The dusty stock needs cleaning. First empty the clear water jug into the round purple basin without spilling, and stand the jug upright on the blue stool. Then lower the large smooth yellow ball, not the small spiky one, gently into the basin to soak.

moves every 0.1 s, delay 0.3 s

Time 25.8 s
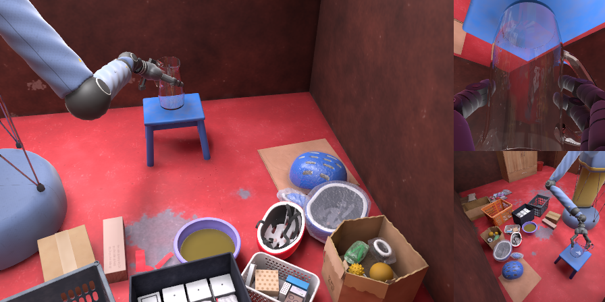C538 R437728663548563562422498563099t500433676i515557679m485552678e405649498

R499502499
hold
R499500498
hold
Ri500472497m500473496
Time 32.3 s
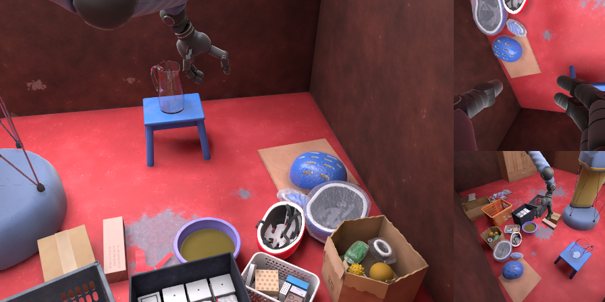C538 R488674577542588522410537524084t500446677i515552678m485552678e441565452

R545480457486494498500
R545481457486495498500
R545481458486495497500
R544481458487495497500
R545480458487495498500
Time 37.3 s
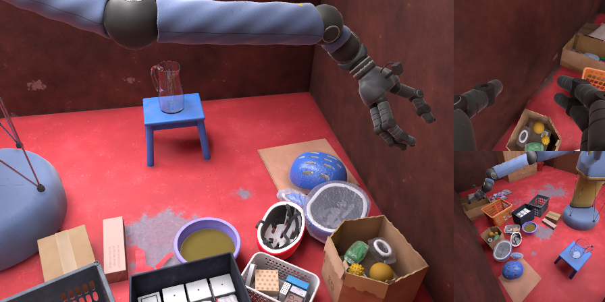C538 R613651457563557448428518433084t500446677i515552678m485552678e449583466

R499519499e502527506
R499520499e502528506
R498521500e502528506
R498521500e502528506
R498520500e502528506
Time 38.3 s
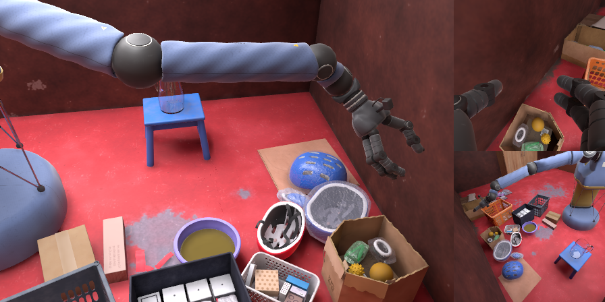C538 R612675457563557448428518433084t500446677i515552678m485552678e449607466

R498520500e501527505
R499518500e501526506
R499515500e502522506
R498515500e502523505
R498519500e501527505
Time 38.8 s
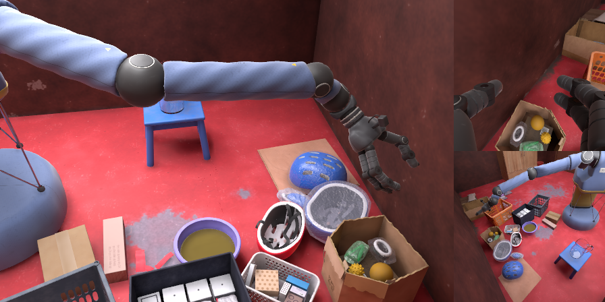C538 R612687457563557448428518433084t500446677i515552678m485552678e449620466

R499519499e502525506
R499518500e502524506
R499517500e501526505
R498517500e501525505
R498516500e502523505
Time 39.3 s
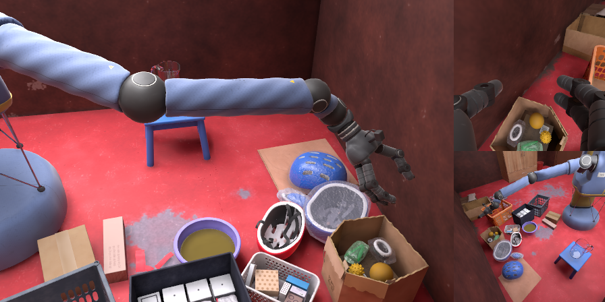C538 R612698457563557448428518433084t500446677i515552678m485552678e449630466

R499514500e502523505
R499511500e502522504
R499507500e501517504
R499503500e501512505
hold
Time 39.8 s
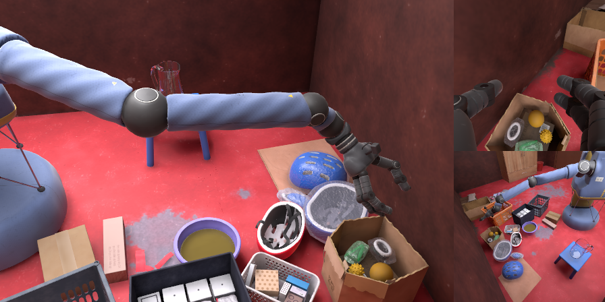C538 R612707457563557448428518433084t500446677i515552678m485552678e449641466

hold
hold
hold
R499501500e502508505
R499507500e502513506
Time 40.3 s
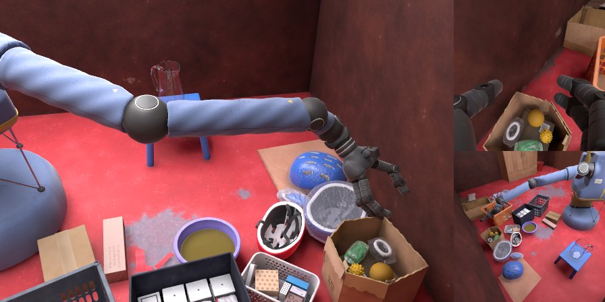C538 R612711457563557448428518433084t500446677i515552678m485552678e449645466

R499513500e501519505
R499516500e501522505
R498522500e501526505
R498521500e501526505
R499519500e501524505
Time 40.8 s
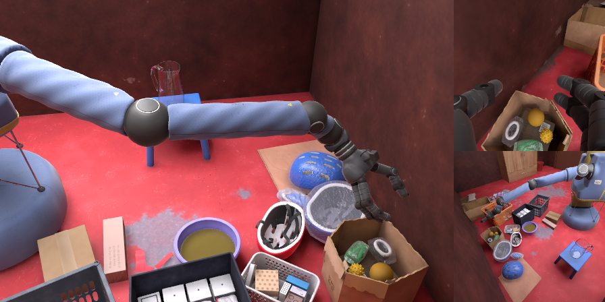C538 R613714457563557448428518433084t500446677i515552678m485552678e449648466

R499515500e502521505
R499516500e502523505
R499519500e501527505
R499517500e501525505
R499517500e501523505
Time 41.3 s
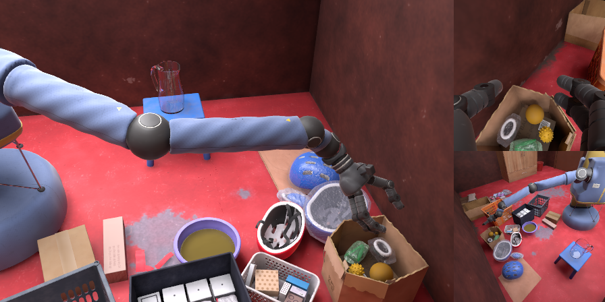C538 R612726457563557448428518433084t500446677i515552678m485552678e449659467

R499513500e501521504
R499514500e501522504
R499516500e502523505
R499518500e502525505
R499519500e501526504
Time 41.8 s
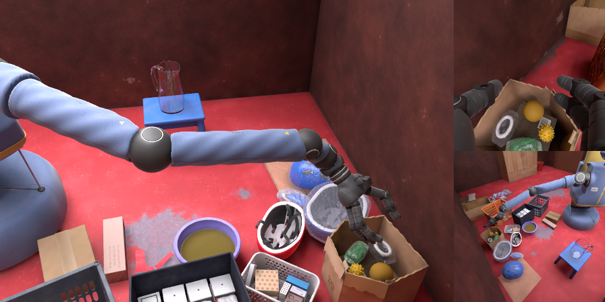C538 R612737457563557448428518433084t500446677i515552678m485552678e449670467

R499519500e501525504
R499518500e501525504
R499518500e501526504
R499518500e501526504
R499516500e501524504
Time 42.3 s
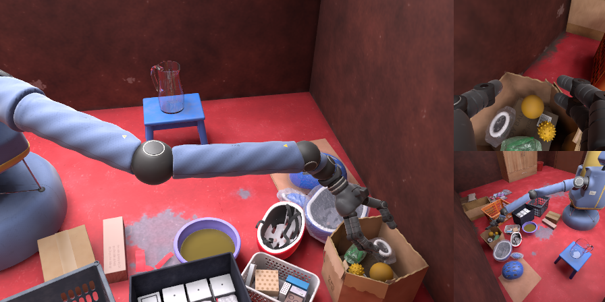C538 R612748457563557448428518433084t500446677i515552678m485552678e449681467

R499510500e501520503
R499504500
hold
hold
hold
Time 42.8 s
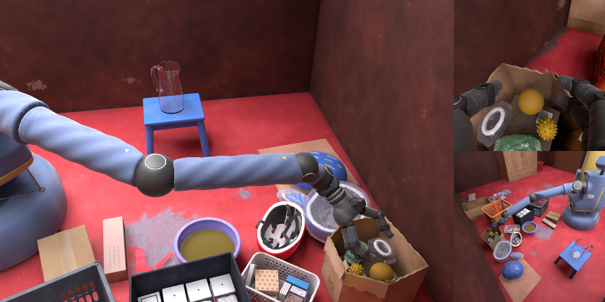C538 R612758457563557448428518433084t500446677i515552678m485552678e449691466

hold
hold
R502501499
R504505499500500501500
R507511499500500502500
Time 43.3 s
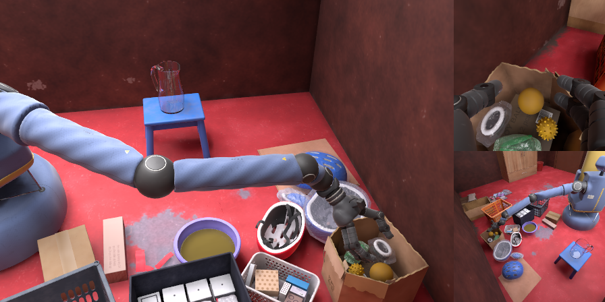C538 R612758457563557448428518433084t500446677i515552678m485552678e449692466

R510516497501500502500
R510523497501499502500
R509526497500499501500
R507527498
R505526498500500500500
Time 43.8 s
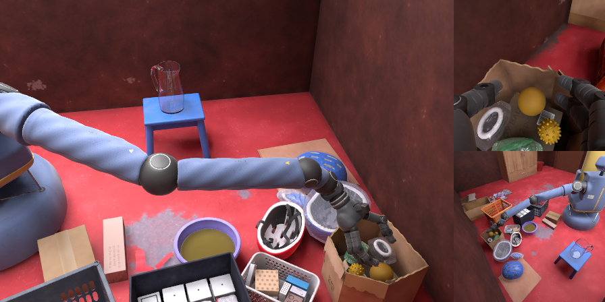C538 R616764456561559448428516433084t500446677i515552678m485552678e452696474

R503522498
R502518499
R501513499e505511536
R499509500e504510532
R497506500e502510520
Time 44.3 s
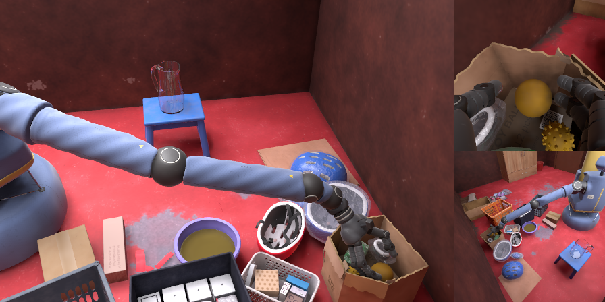C538 R619778455561561449428515433084t500446677i515552678m485552678e456702490

R496502500e499511505
Re498508499
Re499506503
hold
Rt500504500i500496500m500496500
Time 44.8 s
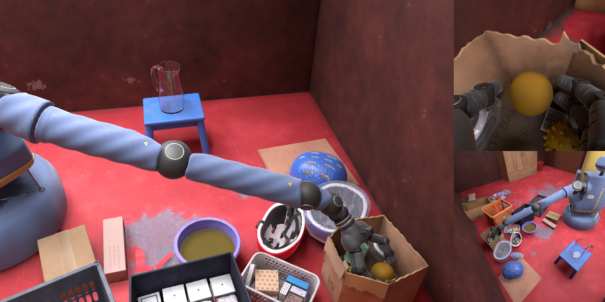C538 R621785454560561449428515433084t500446677i515552678m485552678e457706500

R497497501t500512500i500488500m500488500
Rt500512500m500488500e500504506
Rt500512500i500488500m500488500
R496496499t500500499i500501500m500500499
R496496500t500503499i500501499m500497499
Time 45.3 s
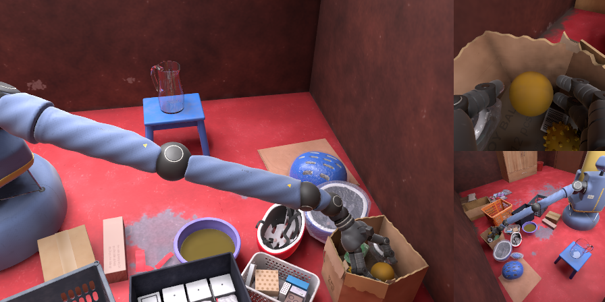C538 R621785454561561449428515433076t500450677i515548678m485548678e457706500

Rt500506499i500499499m500494499
Rt500507499m500493499
Rt500509499i500494499m500490499
Rt500509499m500489499
hold
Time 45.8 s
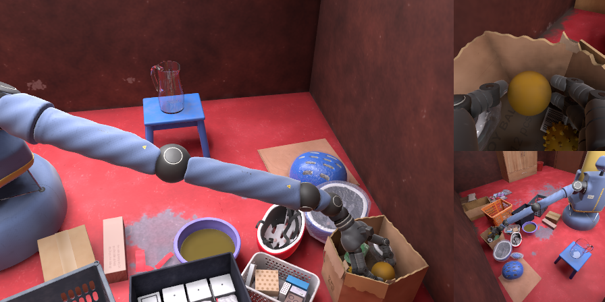C538 R621785454561561449428515433065t500456676i515541678m485545678e456707498

Ri500496500m500489499
hold
hold
hold
R496497501
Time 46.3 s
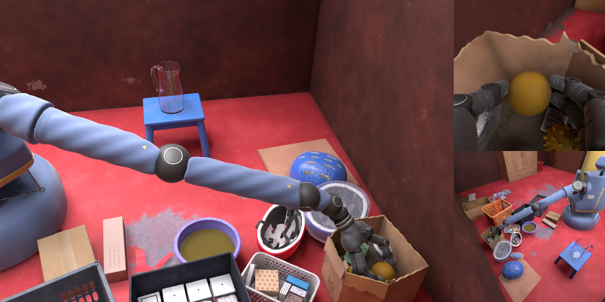C538 R621785454561561449428515433061t500457677i515538677m485544678e456707498

R496498501
hold
hold
hold
R496493500
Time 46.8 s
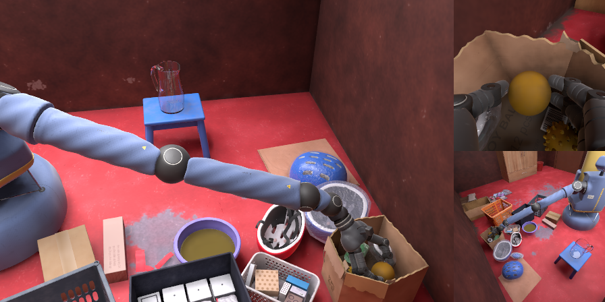C538 R621785454561561449428515433061t500457677i515538678m485544678e456707498

R496490501e500498497
R495484501e502491495
R495478502e501488489
R494470500e498488479
R492465501
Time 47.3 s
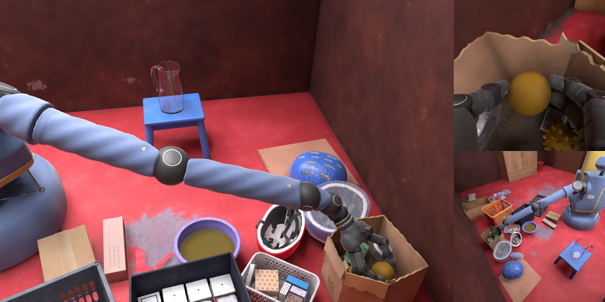C538 R620784454561561449428515433061t500457677i515538678m485544678e456707495

R488463502500499501500
R482463504500498502500
R474465506501497502500
R466468507501496502500
R459473509501495503500
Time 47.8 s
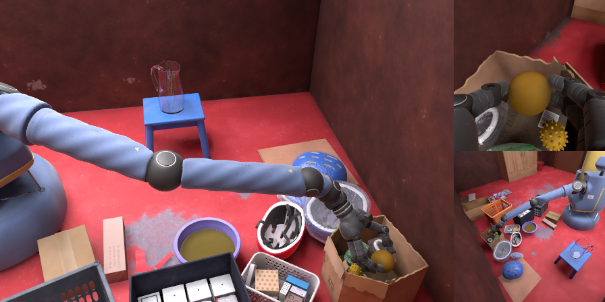C538 R618771455561560448428515432061t500457677i515538678m485543678e453698479

R454477510500494504500
R450482511500494505500
R447485512501494506500
R447489512501494505500
R446492512501493505500
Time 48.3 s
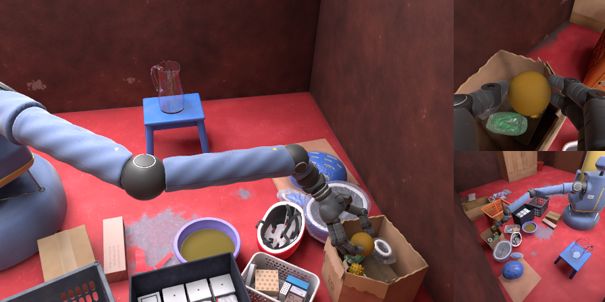C538 R598755461564562454434513426061t500457677i515538678m485543678e444679452

R445495512501493506500
R446497512501493506500e482463485
R445499513501493505500e481469485
R445498513501494505500e481468488
R446498513500493505500e482469491
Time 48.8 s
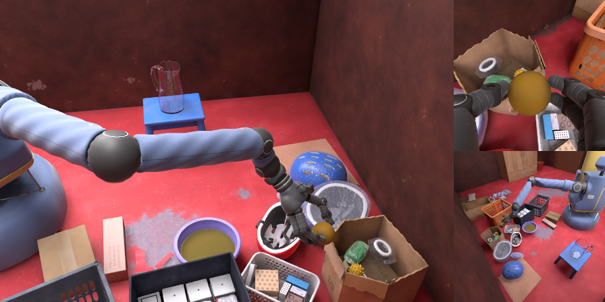C538 R569750468564566462443508418061t500457677i515538678m485543678e433649438

R446498514500493505500e482472491
R445499514501493505500e481476490
R445498514501493505500e481477491
R446500514501493505500
R447503514500493504500
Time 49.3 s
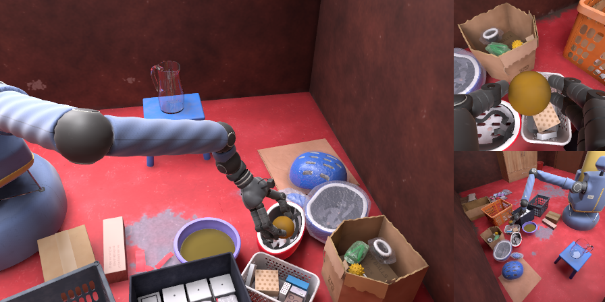C538 R540751475564571470453504412061t500457677i515538678m485543678e421631432

R448507513500493504500
R449512513501494504500
R453517512501495504500
R457521512500495503500
R464526510500496503500e507503504
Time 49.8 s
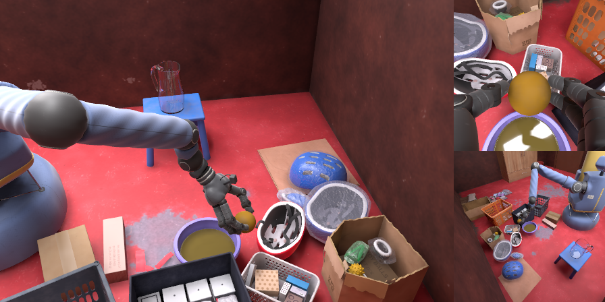C538 R510753482562575478465501406061t500457677i515538678m485543678e411618428

R471529507500497502500e511508506
R480531506500498501500
R485534504501499501500
R490534503501499501500
R493533501
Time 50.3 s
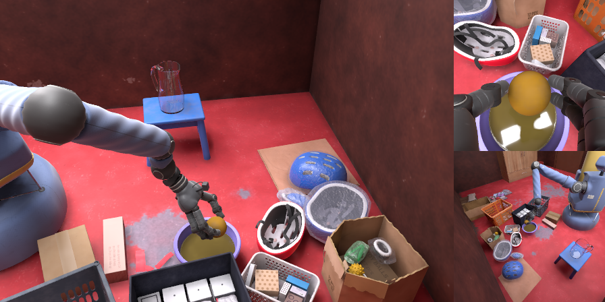C538 R489767488560578483473500404061t500457677i515538678m485543678e412618429

R496531501
R497527501
R498522501
R498518501
R499513500
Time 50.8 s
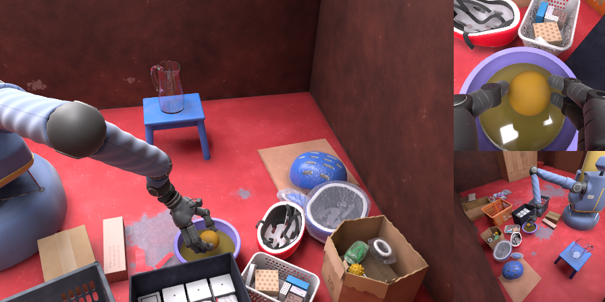C538 R484786489559579484474500403061t500457677i515538678m485543678e421629432

R499509500
R500505500
R500503500
hold
Rt500510498i500496499
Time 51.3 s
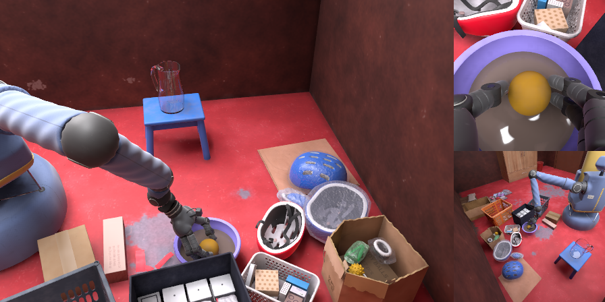C538 R483796490559579484474500403061t500457677i515538678m485543678e425636433

hold
hold
hold
hold
R501498500
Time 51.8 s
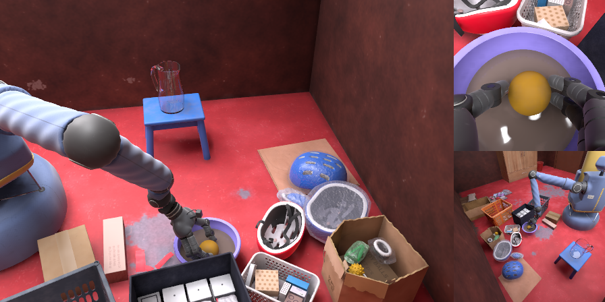C538 R483797489559579484474500403061t500458676i515538678m485544678e425637434

R502498500
hold
R500499500
hold
hold
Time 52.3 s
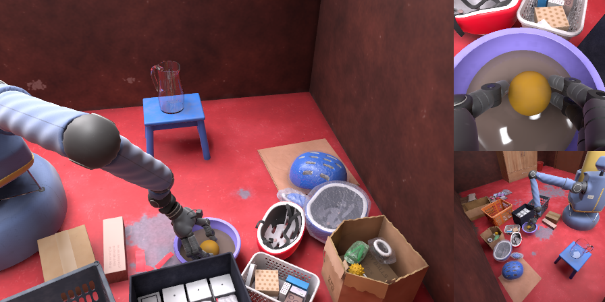C538 R484797489559579484474500403060t500458676i515538677m485544678e425637434

Rt500507499i500498500m500492499
Rt500498500i500506501m500501500
Rt500489500i500514501m500508500
Rt500487500i500516500m500510500
Rt500488500m500510500
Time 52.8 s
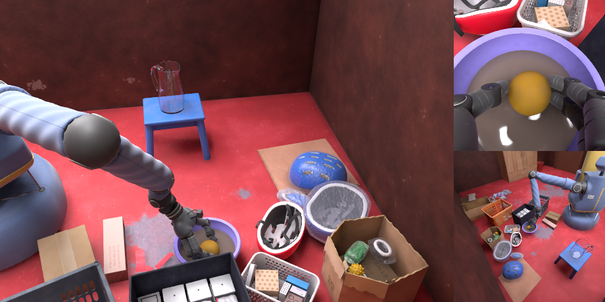C538 R484798489559579484474500403061t500458676i515538678m485544678e425637434

Rt500495500m500505500
Ri500502500
hold
R500496500
R500492500
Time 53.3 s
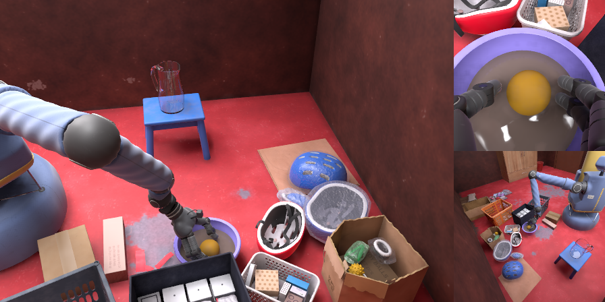C538 R484798489559579484474500403088t500444677i515554678m485554678e425637434

R500486500
R499480500
R498472500e490485495
R498465501e487482494
R497460501e484479493
